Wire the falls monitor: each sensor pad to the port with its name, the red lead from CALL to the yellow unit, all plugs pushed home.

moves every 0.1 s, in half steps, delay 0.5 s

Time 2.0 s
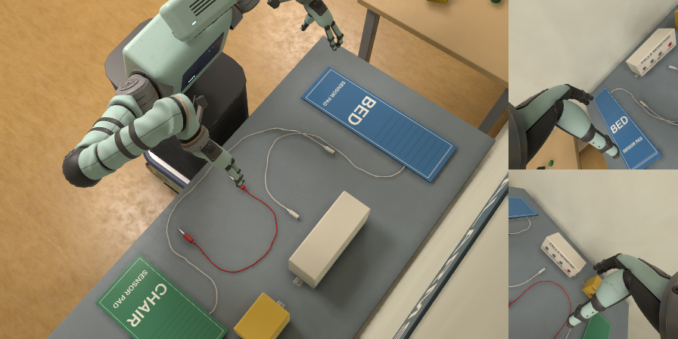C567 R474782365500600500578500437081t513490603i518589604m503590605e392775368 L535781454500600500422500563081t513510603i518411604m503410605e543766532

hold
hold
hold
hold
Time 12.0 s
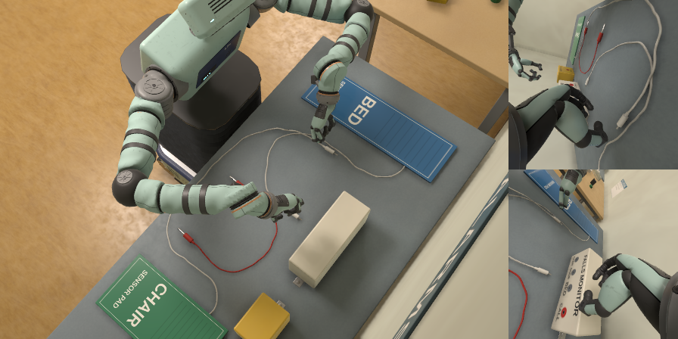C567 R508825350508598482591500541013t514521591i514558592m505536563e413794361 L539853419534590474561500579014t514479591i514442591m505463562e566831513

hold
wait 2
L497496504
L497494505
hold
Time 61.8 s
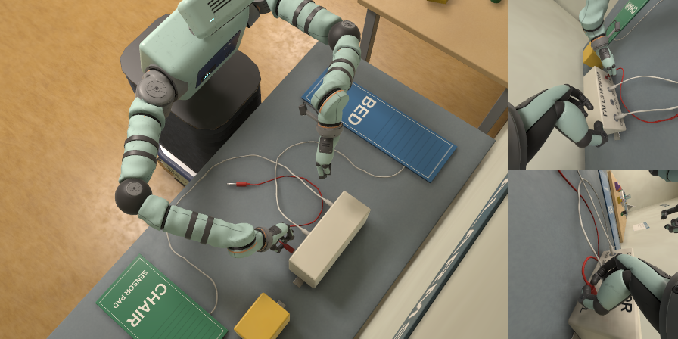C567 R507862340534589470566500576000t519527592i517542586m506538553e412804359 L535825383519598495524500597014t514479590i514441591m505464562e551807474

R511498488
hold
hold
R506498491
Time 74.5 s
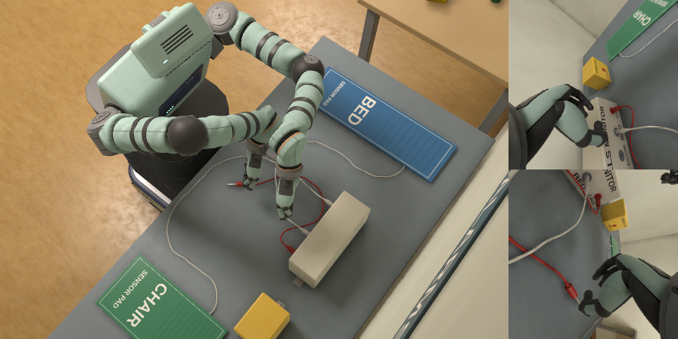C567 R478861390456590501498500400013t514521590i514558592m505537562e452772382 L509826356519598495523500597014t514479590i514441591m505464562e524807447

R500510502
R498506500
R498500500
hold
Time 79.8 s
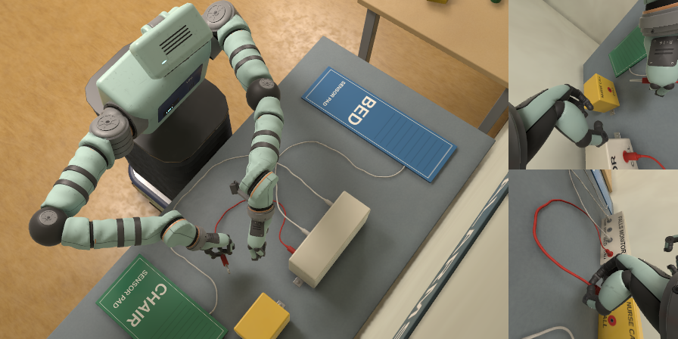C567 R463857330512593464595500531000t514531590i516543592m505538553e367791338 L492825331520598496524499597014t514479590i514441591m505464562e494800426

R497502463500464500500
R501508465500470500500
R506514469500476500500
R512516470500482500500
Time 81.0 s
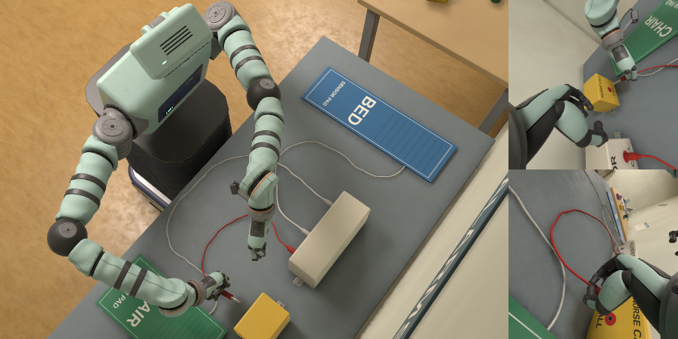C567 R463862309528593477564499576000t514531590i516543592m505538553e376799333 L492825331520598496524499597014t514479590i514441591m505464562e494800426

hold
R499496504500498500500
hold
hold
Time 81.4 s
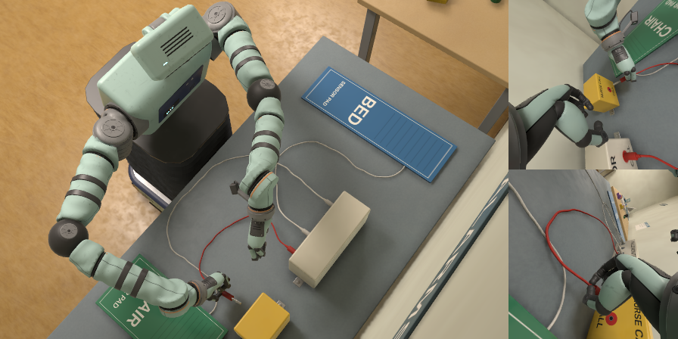C567 R463863309528593477565500576000t514530590i516544592m505538552e376800333 L492825331520598496524499597014t514479590i514441591m505464562e494801426

hold
hold
R499494504 L498496508
R499494506 L498496510
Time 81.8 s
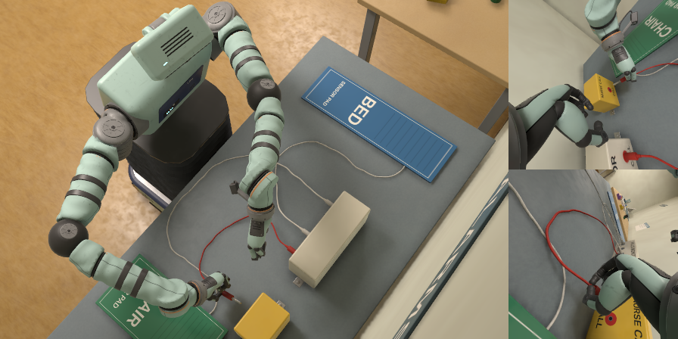C567 R463863309528593477564500577000t514530590i516544592m505538552e376800333 L492825331520598496524499597014t514479590i514441591m505464562e494801426

hold
hold
L499498506
hold
R502496502502502502500
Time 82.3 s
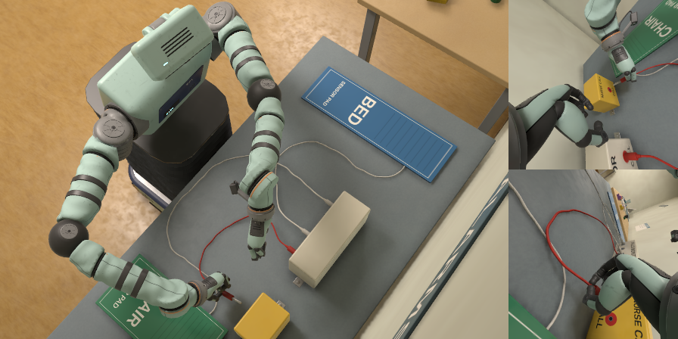C567 R463862309528593477564500577000t514530590i516544592m505538552e376800333 L491825331520598496524499597014t514479590i514441591m505464562e495801426

R504496501507504507500
R506496499508506512500e526512495
R506494499509508514500
R506494499510508512500
R506496499508506512500e527512495
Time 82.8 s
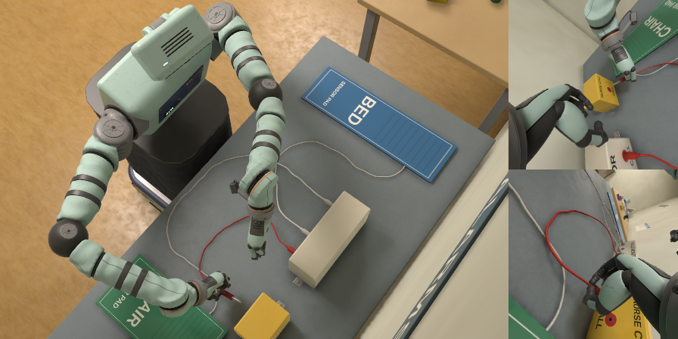C567 R463862309527594478564500577000t514530590i516544592m505538552e376800333 L491825331520598496524499597014t514479590i514441591m505464562e495801426

R506496499508506512500
R507496497510508512500
R507496497510508510500e529516496
R506494499508506510500
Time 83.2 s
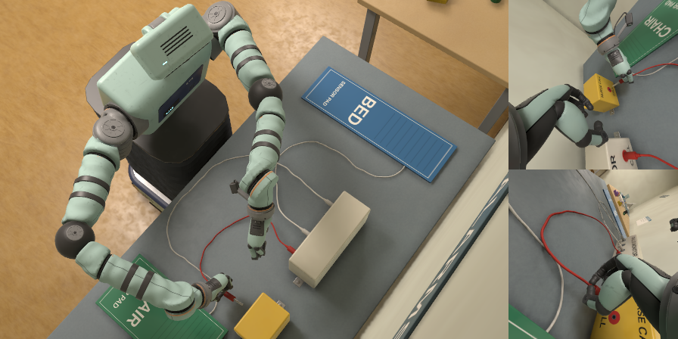C567 R464862309518597484568500573000t514530590i516544592m505538552e381801332 L491825331520598496524499597014t514479590i514441591m505464562e495801426

R504496501507504507500
R502496502503502505500e517516497
R500496502e509518498
R500496502e509514498
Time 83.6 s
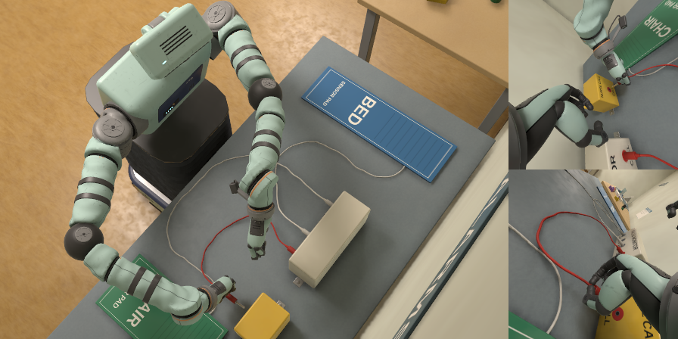C567 R466862308508599490572501570000t514530590i516544592m505538552e386803331 L492825331520598496524499597014t514479590i514441591m505464562e495801426

hold
R501496504500500500500
R499496504
hold
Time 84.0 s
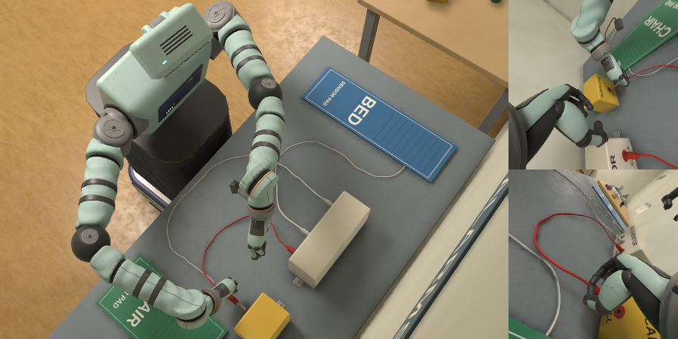C567 R466862307504600493573502568000t514530590i516544592m505538552e388805331 L492825331520598496524499597014t514479590i514441591m505464562e495800426

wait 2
R502496500
R507496497
R507496497e517518497
R507496497e515520499
R505498497e515518499
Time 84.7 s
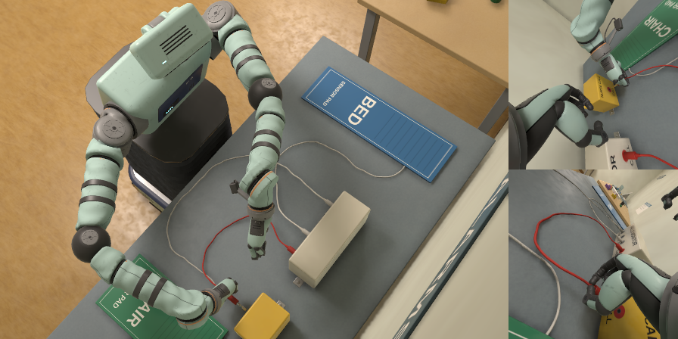C567 R466862307504600493573502568000t514530590i516544592m505538552e388806330 L492825331520598496524499597014t514479590i514441591m505464562e495801426

R504496499e515516499
R506496499
R507494497
R504496499500502500500
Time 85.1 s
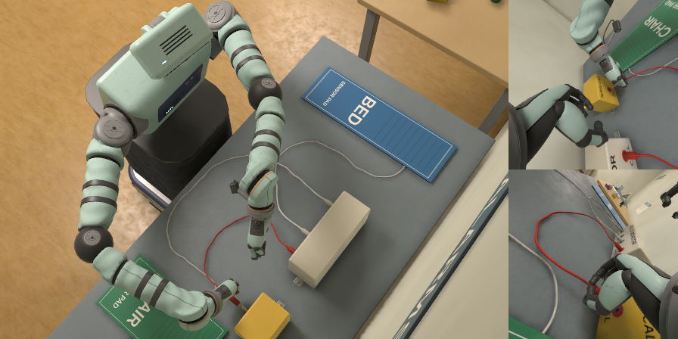C567 R467862306504600494573502568000t514530590i516544592m505538552e390808330 L492825331520598496524499597014t514479590i514441591m505464562e495801426

R504496501e515516499
R504496501e515522499
R502496498500500502500
R504496499
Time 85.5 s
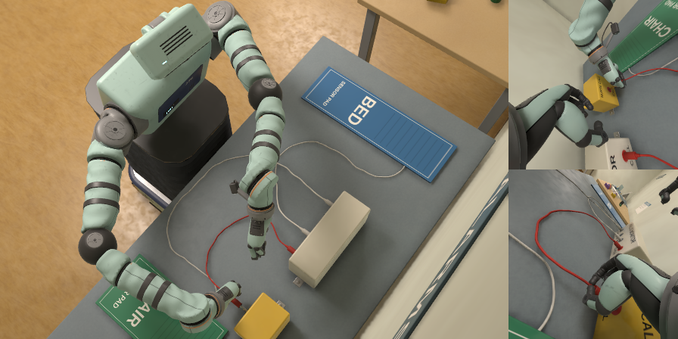C567 R469862305504600494573502568000t514530590i516544592m505538552e392810330 L492825331520598496524499597014t514479590i514441591m505464562e495801426

R504496501
R502496502
hold
hold
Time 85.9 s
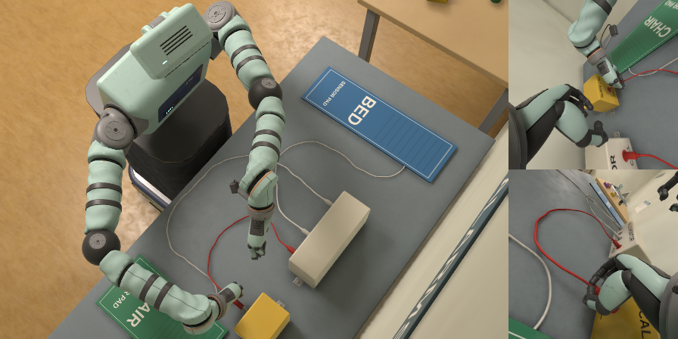C567 R470862304504600494574502568000t514530590i516544592m505538552e393812330 L491825331520598496524499597014t514479590i514441591m505464562e495801426

R504496499t501507497i501492495m500500501e516516501
R509496494i502492495e526522501
R511498494t501508496e530518502
R513496495t501510495i500490493e530514504
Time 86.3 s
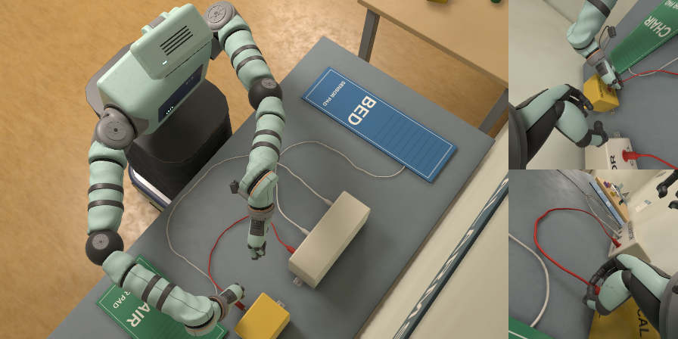C567 R471862304503600494574502568000t514530590i516544592m505538552e394812330 L492825331520598496524499597014t514479590i514441591m505464562e495801426

R511496494t502511494i503489492e528514504
R511496494t502513493i503488491e530514504
R514498493t501514493i503486490e534512503
R514498491t501516492i504485489e534510505
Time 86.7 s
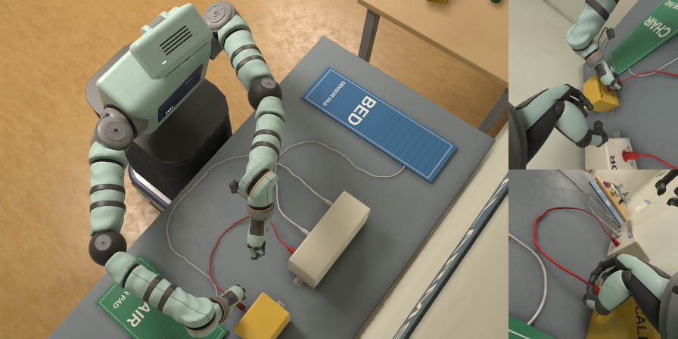C567 R472862302503600494574502568000t514530590i516543592m505538553e397815330 L491825331520598496524499597014t514479590i514441591m505464562e495801426

R514496493e532510505
R511496496500502500500e528508504
R509496498
R507496497500500500500
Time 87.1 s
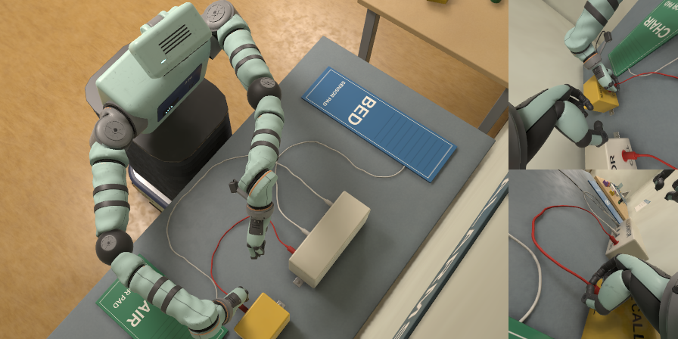C567 R474862301503600494574502568000t516530590i516543592m505538553e401817331 L491825332520598496524500597014t514479590i514441591m505464562e495801426

hold
hold
R504496499
R502496502
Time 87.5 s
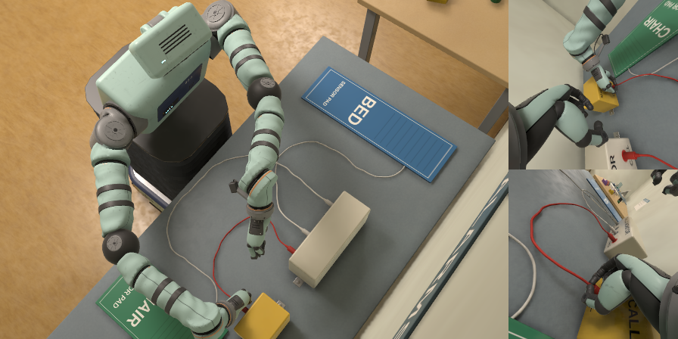C567 R475862300503600494574502567000t516531590i516543592m505538553e404818331 L491825332520598496524500597014t514479590i514441591m505464562e495801426

R499496504
R497496505
R497496505
hold
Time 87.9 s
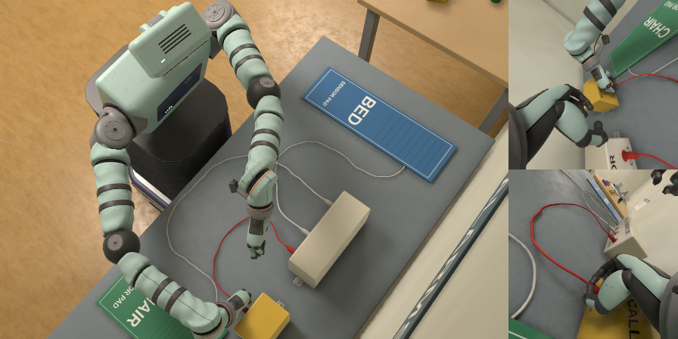C567 R475862300503600494574502568000t516531590i516543592m505538553e403818331 L491825332520598496524500597014t514479590i514441591m505464562e495801426

hold
Rt502513492i503488490
Rt501504498i501499496m500498503
Rt499492500i498513499m500500505
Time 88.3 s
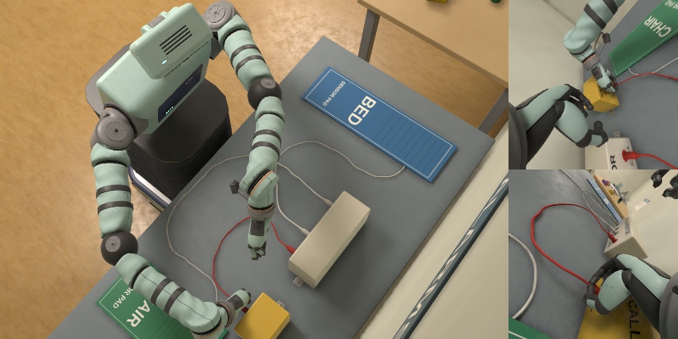C567 R475862300503600494574502568000t515531590i516543592m505538553e402818331 L492825331520598496524499597014t514479590i514441591m505464562e495801426

Rt499489500i498517500m500499506
Rt499486501i497517500m500500505
Rt500491501i499509500m500500505
Rt500496501i500503500
hold
R497488505i500499500
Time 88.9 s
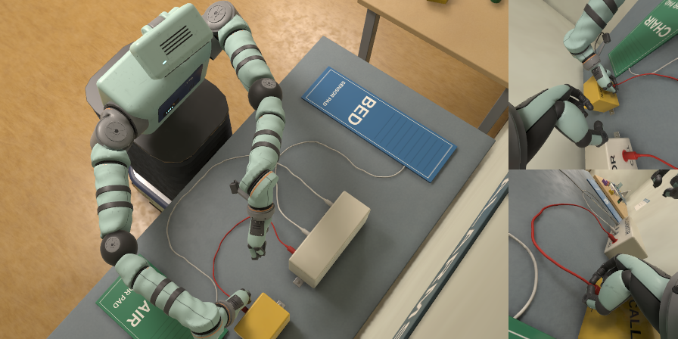C567 R475862300503600494574502567003t514528590i515550591m506537556e401818331 L492825331520598496524499597014t514479590i514441591m505464562e495801426

R494476507
R487456512
R478436516
R464422517
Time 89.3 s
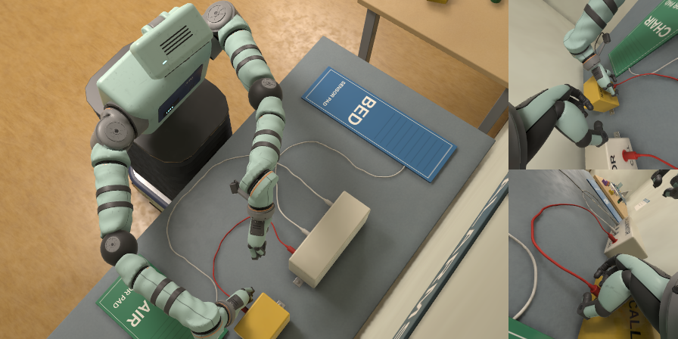C567 R475862300503600494574502568019t514517591i514562591m505537562e401818331 L492825331520598496524499597014t514479590i514441591m505464562e495801426

R445420519
R435422519
R436430515
R444442515
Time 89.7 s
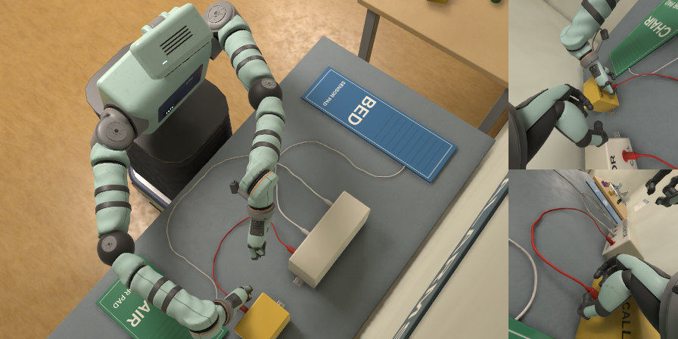C567 R473856301503600494574502567019t514517591i514561591m505537562e397814330 L492825331520598496524499597014t514479590i514441591m505464562e495801426

R454454513
R467466510
R478476506
R489486506
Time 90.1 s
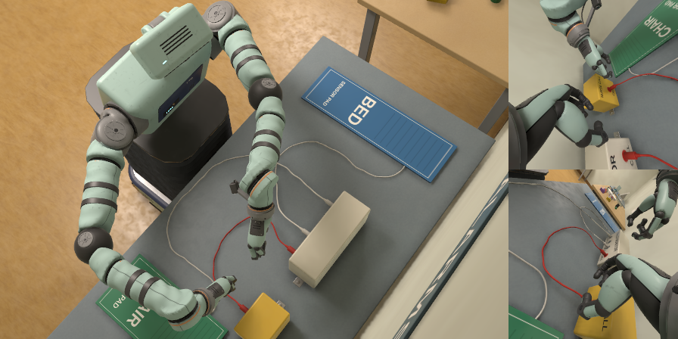C567 R461840305503600493574502567019t514517591i514561591m505537562e384806331 L491825331520598496524499597014t514479590i514441591m505464562e495801426

R493492505
R497494504
hold
R499496504
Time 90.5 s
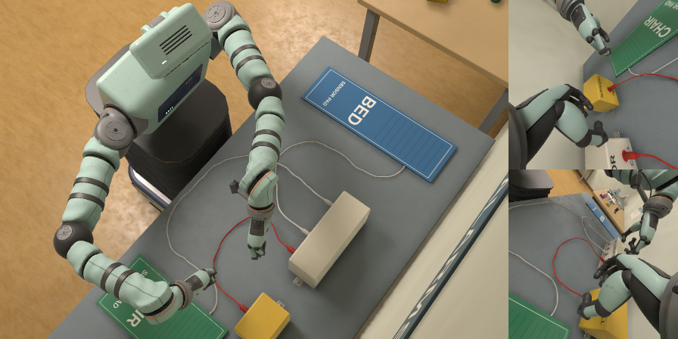C567 R452831307503600494574502567019t514517591i514561591m505537562e377802332 L491825331520598496524499597014t514479590i514441591m505464562e495801426

hold
hold
hold
hold
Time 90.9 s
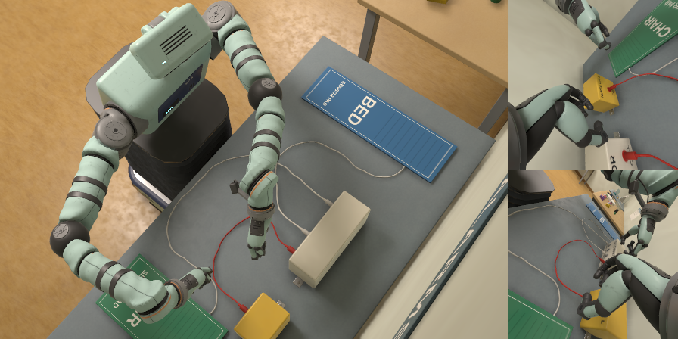C567 R451830307503600494574502567019t514517591i514561591m505537562e377802332 L491825331520598496524499597014t514479590i514441591m505464562e495801426

hold
hold
hold
hold
